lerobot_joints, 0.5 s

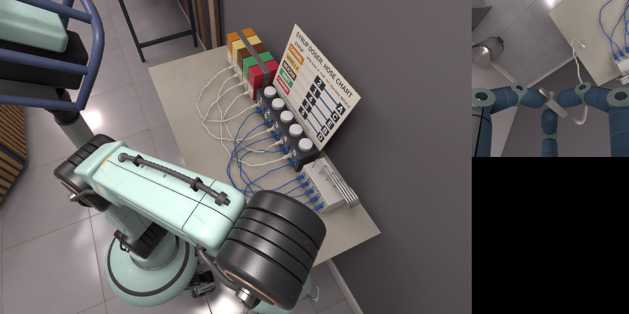R joints 57 -3 68 5 105 -77, 226 -288 599, 9 -11 -99, 93 37 5, 16, tips 0 -16 132, 15 9 132, -13 6 131. Torso joints 316. Base. Camera 157 -292 1086, 20 45 -87, 91 -41 -1
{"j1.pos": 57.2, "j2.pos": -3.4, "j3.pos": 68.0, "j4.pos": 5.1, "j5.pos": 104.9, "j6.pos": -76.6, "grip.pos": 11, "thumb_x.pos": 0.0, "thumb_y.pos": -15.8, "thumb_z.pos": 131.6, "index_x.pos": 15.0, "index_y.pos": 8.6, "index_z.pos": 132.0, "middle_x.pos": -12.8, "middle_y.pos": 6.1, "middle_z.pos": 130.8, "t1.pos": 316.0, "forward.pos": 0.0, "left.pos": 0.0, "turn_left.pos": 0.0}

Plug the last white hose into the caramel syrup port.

{"j1.pos": 49.3, "j2.pos": 1.8, "j3.pos": 61.6, "j4.pos": 4.4, "j5.pos": 104.9, "j6.pos": -54.1, "grip.pos": 0, "thumb_x.pos": 0.0, "thumb_y.pos": -14.3, "thumb_z.pos": 130.6, "index_x.pos": 6.5, "index_y.pos": 4.6, "index_z.pos": 126.9, "middle_x.pos": -6.8, "middle_y.pos": 7.1, "middle_z.pos": 127.8, "t1.pos": 316.0, "forward.pos": 0.0, "left.pos": 0.0, "turn_left.pos": 0.0}
